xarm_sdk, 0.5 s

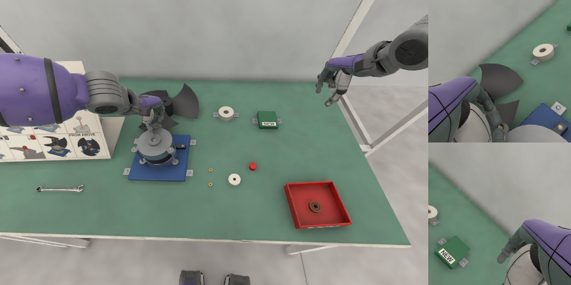R 530 -267 202, 0 0 -100, 97 23 0, 22, tips 15 21 124, 15 73 126, 7 43 74, -10 40 66. L 479 213 90, -6 -4 -100, -98 18 6, 0, tips 17 -35 106, 19 -55 108, 7 -44 64, -10 -42 57. Base. Head 4 55. Camera 114 6 537, 57 4 -82, 8 -100 0
right.set_servo_cartesian([530.0, -267.1, 201.7, -179.9, 0.2, 103.2])
right.set_gripper_position(199)
right.move_thumb(14.8, 20.7, 124.4)
right.move_index(15.1, 73.1, 125.7)
right.move_middle(6.7, 43.3, 73.9)
right.move_ring(-9.8, 39.9, 65.8)
left.set_servo_cartesian([479.0, 212.9, 90.2, 176.8, -2.9, -100.4])
left.set_gripper_position(0)
left.move_thumb(16.7, -34.8, 106.2)
left.move_index(18.6, -55.1, 108.1)
left.move_middle(6.8, -44.0, 63.9)
left.move_ring(-9.7, -41.9, 56.9)
base.move(0.0, 0.0, 0.0)
head.move(4.3, 55.1)

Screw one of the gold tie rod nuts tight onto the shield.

right.set_servo_cartesian([530.2, -267.7, 202.4, -180.0, 0.2, 103.2])
right.move_thumb(14.9, 20.5, 124.4)
right.move_index(15.1, 72.2, 125.7)
right.move_middle(6.6, 44.0, 73.3)
right.move_ring(-9.8, 39.9, 65.9)
left.set_servo_cartesian([479.9, 211.0, 88.6, 177.0, -3.0, -135.5])
left.move_thumb(17.9, -40.8, 103.9)
left.move_index(19.7, -48.8, 104.8)
left.move_middle(6.8, -45.0, 62.6)
left.move_ring(-10.2, -42.6, 56.2)
base.move(-0.1, -0.1, 0.0)
